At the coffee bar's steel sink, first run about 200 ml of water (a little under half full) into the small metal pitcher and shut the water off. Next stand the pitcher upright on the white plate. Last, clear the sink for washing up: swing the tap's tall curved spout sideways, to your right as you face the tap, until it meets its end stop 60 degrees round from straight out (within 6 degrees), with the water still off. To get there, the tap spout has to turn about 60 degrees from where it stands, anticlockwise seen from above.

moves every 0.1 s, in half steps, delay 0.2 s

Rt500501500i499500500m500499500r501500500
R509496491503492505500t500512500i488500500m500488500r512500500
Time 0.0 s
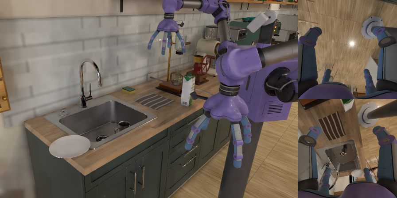C524 R530577630500600500476500403195t500390679i609500679m500609679r391500679 L563613424500600500476500597195t500610679i610500679m500390679r390500679

R522490477508478514500
R535482472510466524500t500510500i489500500m500489500r511500500
R540478474511460528500t500506499i490500499m500490499r510500499
R540472481507458530500t500505500i489500500m500489500r511500500
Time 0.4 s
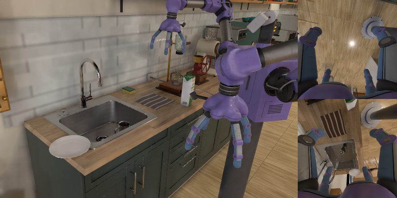C524 R533575626490599504490503401175t500402679i597500679m500597679r403500679 L563613424500600500476500597195t500610679i610500679m500390679r390500679

R535468486503458528500t500505500i489500500m500489500r511500500
R530462488501460527500t500507500i488500500m500488500r512500500
R523460492498462526500t500508500i489500500m500489500r511500500
R520456491494462526500t500509500i489500500m500489500r511500500
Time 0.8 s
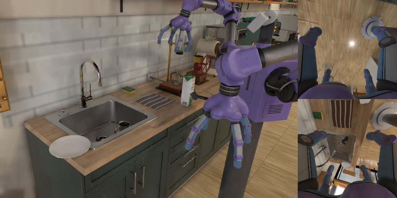C524 R540568623468595502520509402156t500409679i585500679m500585679r415500679 L563613424500600500476500597195t500610679i610500679m500390679r390500679

R516456492492462523500t500509500i488500500m500488500r512500500
R510458490490464519500t500509500i488500500m500488500r512500500
R508460485488466516500t500509500i488500500m500488500r512500500
R507462483486468512500t500509500i489500500m500489500r511500500
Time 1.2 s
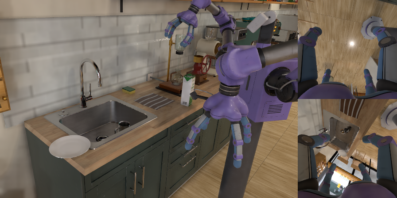C524 R543558620453587486544509411131t500420679i571500679m500571679r429500679 L563613424500600500476500597195t500610679i610500679m500390679r390500679

R506464481487468509500t500509500i495500500m500495500r505500500
R505468479486466508500t500511500i495500500m500495500r505500500
R504472478485466506500t500512500
R501474477484466504500t500503500i493500499m500493499r507500499
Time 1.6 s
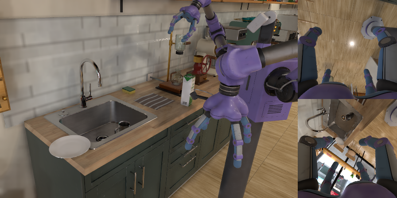C524 R545550615452581465564505424110t500432679i562500679m500562679r438500679 L563613424500600500476500597195t500610679i610500679m500390679r390500679

R504476473486466503500t500509498i482500496m500482496r518500496
R503478471487464500500t500504499i495500499m500495499r505500499
R501480472486462499500t500503500i505500501m500505501r495500501
R506480469483462498500
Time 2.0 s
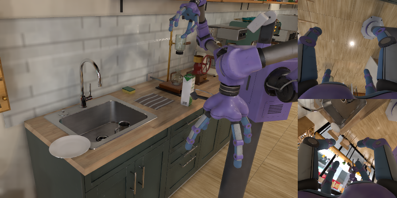C524 R546545609462575445582500443088t500442678i549500677m500549677r451500677 L563613424500600500476500597195t500610679i610500679m500390679r390500679

R504482466483460498500m500507501r493500501
R502484465482458496500
R503484462483456493500
R503486460483452493500
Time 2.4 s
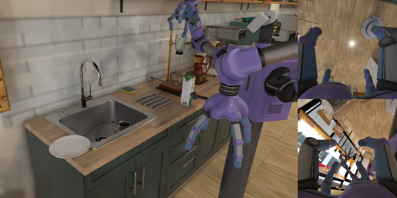C524 R547541602481567428595493469098t500441679i559500679m500559679r441500679 L563613424500600500476500597195t500610679i610500679m500390679r390500679

R504488457480448492500
R502492461479450491500
R502494465480452488500
R500496466478452489500
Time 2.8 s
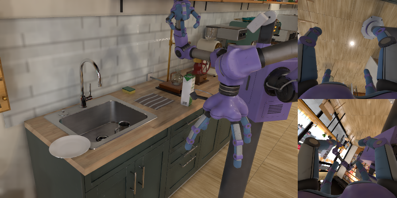C524 R549538593511556418599486504099t500441679i559500679m500559679r441500679 L563613424500600500476500597195t500610679i610500679m500390679r390500679

R497500465476452488500
R495502469475452486500
R491504471472454486500
R490506473472458486500
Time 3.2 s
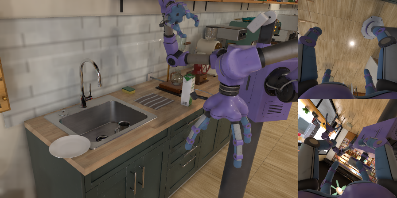C524 R550537587545540420589482541099t500441679i559500679m500559679r441500679 L563613424500600500476500597195t500610679i610500679m500390679r390500679

R491508480475464486500
R492506484481474490500
R495504491490488494500
hold
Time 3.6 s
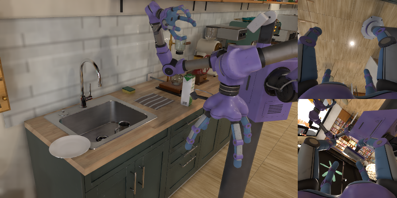C524 R549538582568520430573484566099t500441679i559500679m500559679r441500679 L563613424500600500476500597195t500610679i610500679m500390679r390500679

hold
hold
R489504492490490490500
R480510484478480480500
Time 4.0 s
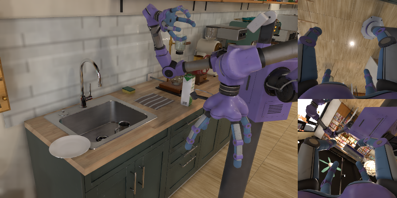C524 R549538582569519430572484567099t500441679i559500679m500559679r441500679 L563613424500600500476500597195t500610679i610500679m500390679r390500679

R466520475469474471500
R465526473463474465500
R465530473457476462500
R464534474454482461500
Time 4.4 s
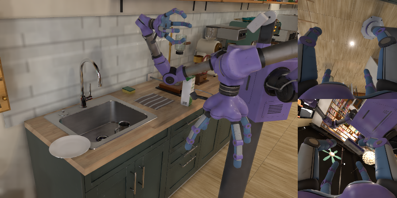C524 R544540578581490442557487582099t500441679i559500679m500559679r441500679 L563613424500600500476500597195t500610679i610500679m500390679r390500679

R464538479455490458500
R465540485457496457500
R465540489459502456500
R464540492462508454500
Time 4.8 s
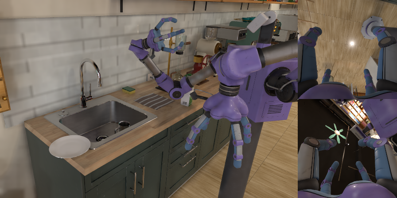C524 R536547574576450460547501588099t500441679i559500679m500559679r441500679 L563613424500600500476500597195t500610679i610500679m500390679r390500679

R466542496467514454500
R466544500471518454500
R465544503475522452500
R463544504479526452500
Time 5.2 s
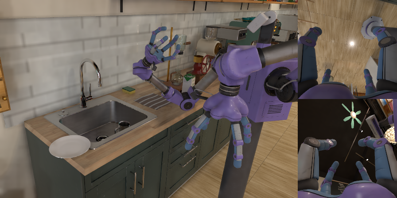C524 R527554573551419471556506582099t500441679i559500679m500559679r441500679 L563613424500600500476500597195t500610679i610500679m500390679r390500679

R463548504484528454500
R462550505491530453500
R463552504495530453500
R463552504500532453500
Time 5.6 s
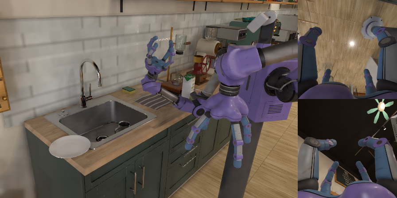C524 R518564574514404475572493569099t500441679i559500679m500559679r441500679 L563613424500600500476500597195t500610679i610500679m500390679r390500679

R464554501507532453500
R466556500511532453500
R467560497515534456500
R467560497519534458500
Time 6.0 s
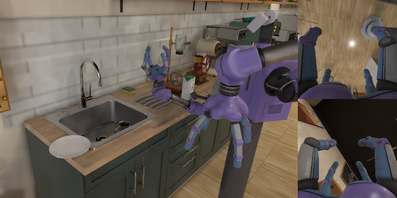C524 R509575575475407473579465550099t500441679i559500679m500559679r441500679 L563613424500600500476500597195t500610679i610500679m500390679r390500679

R467562497523532458500
R470562498527530461500
R472564499529530462500
R471564502530530463500
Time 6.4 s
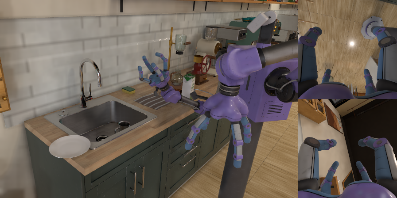C524 R501589574443424470573436523099t500441679i559500679m500559679r441500679 L563613424500600500476500597195t500610679i610500679m500390679r390500679

R472564506533528464500
R472564508534528466500
R473564512535526468500
R472564515535526468500
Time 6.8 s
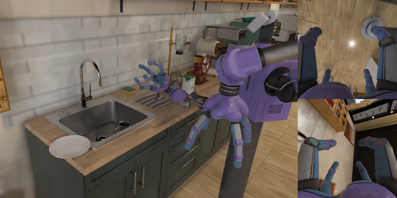C524 R494604575420449469556418491099t500441679i559500679m500559679r441500679 L563613424500600500476500597195t500610679i610500679m500390679r390500679

R473562521536526470500
R473564526536524470500
R474564528537522467500
R475564529537520467500
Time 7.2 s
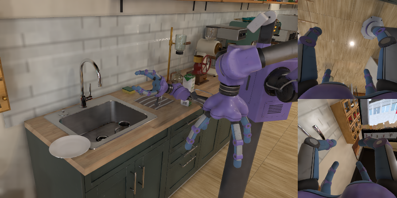C524 R488618579406476475532414460099t500441679i559500679m500559679r441500679 L563613424500600500476500597195t500610679i610500679m500390679r390500679

R475564529537518467500
R475564529537518467500
R476562527536514465500
R479562525535512463500
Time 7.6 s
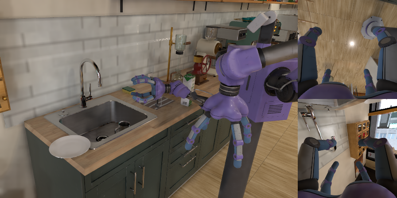C524 R482633586401504486506424435099t500441679i559500679m500559679r441500679 L563613424500600500476500597195t500610679i610500679m500390679r390500679

R479562525532508462500
R479562520532506462500
R480560518533502460500
R482560514533498460500
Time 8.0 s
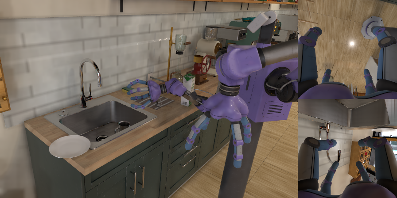C524 R478647591405532496484444419099t500441679i559500679m500559679r441500679 L563613424500600500476500597195t500610679i610500679m500390679r390500679

R482560514530494459500
R483558511529492457500
R485554510528490455500
R487552509528488455500
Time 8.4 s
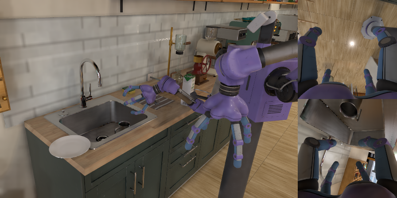C524 R475661594419558503475470408099t500441679i559500679m500559679r441500679 L563613424500600500476500597195t500610679i610500679m500390679r390500679

R488552511527486454500
R488550511525486453500
R490546512525484453500
R492542511523484454500
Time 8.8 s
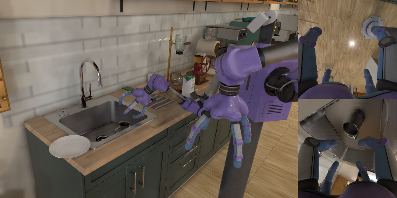C524 R473673596442581509480497402099t500441679i559500679m500559679r441500679 L563613424500600500476500597195t500610679i610500679m500390679r390500679

R494536510520486457500
R496530509517488464500
R499524507514492470500
R500518504511494478500
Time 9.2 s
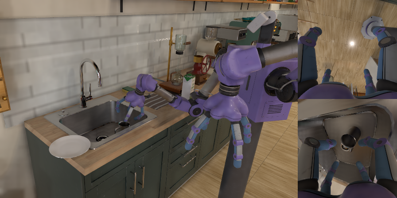C524 R472681599467593517493516402099t500441679i559500679m500559679r441500679 L563613424500600500476500597195t500610679i610500679m500390679r390500679

R501510502507496487500
hold
hold
hold
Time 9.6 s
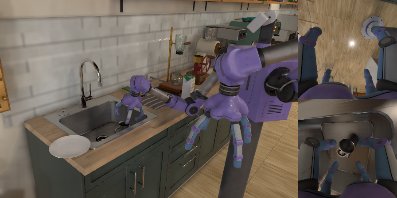C524 R473684600476595521498522402099t500441679i559500679m500559679r441500679 L563613424500600500476500597195t500610679i610500679m500390679r390500679

R495518503
R492536506
R490550510
R487554509
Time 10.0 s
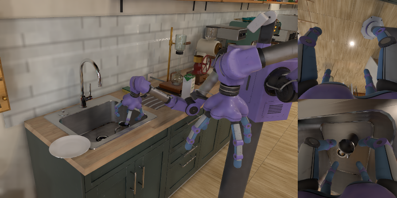C524 R472687600477595521498522402099t500441679i559500679m500559679r441500679 L563613424500600500476500597195t500610679i610500679m500390679r390500679

R485554510
R487552509
R491546509
R492540506
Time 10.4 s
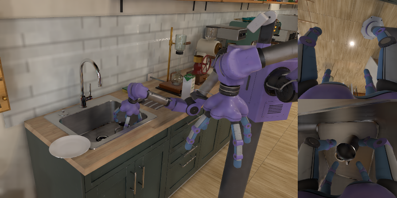C524 R469699602477595521498522402099t500441679i559500679m500559679r441500679 L563613424500600500476500597195t500610679i610500679m500390679r390500679

R492532506
R494524506
R496514502
R500504500
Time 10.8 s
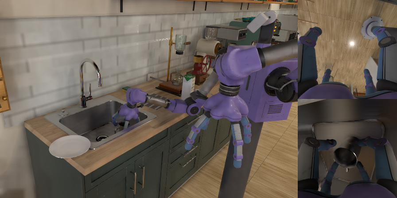C524 R467706604477595521498522402099t500441679i559500679m500559679r441500679 L563613424500600500476500597195t500610679i610500679m500390679r390500679

hold
hold
Rt500506500i494500500m500494500r506500500
Rt500512500i488500500m500488500r512500500
Rt500512500i488500500m500488500r512500500
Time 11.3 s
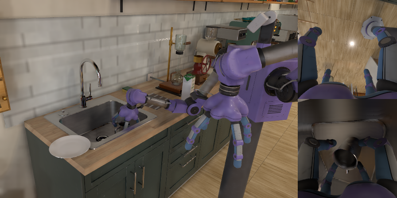C524 R467707604476595521498521402099t500441679i559500679m500559679r441500679 L563613424500600500476500597195t500610679i610500679m500390679r390500679

Rt500512500i488500500m500488500r512500500
Rt500512500i487500500m500488500r512500500
Rt500502500i495500499m500496499r504500499
Rt500509496i485500494m500485494r514500494
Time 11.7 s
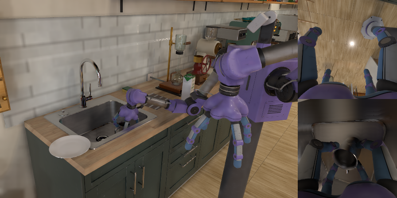C524 R467707604476595521498522402072t500455679i546500679m500546679r454500679 L563613424500600500476500597195t500610679i610500679m500390679r390500679

Rt500517492i474500488m500473488r526500488
R500498500t500521490i469500485m500469486r531500486
R497484499
R490472498500502500500r529500487
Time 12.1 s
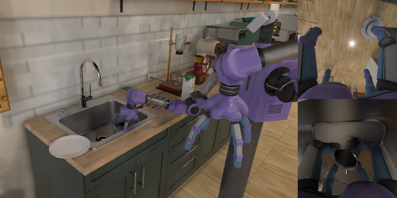C524 R467707604476595521498521402068t500457678i544500679m500544678r456500678 L563613424500600500476500597195t500610679i610500679m500390679r390500679

R468472495500506500500t500519492
R446484492500510500500m501469486
R428490488500514500500
R419496489500516500500
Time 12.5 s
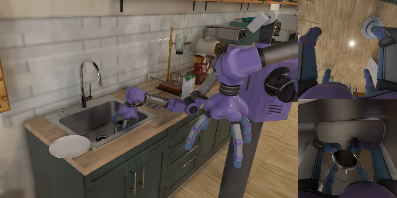C524 R463702603477595522495521402068t500457678i544500678m500545678r456500678 L563613424500600500476500597195t500610679i610500679m500390679r390500679

R416496488499516503500
R422498490499516503500
R429498490501514502500
R435498489501512502500
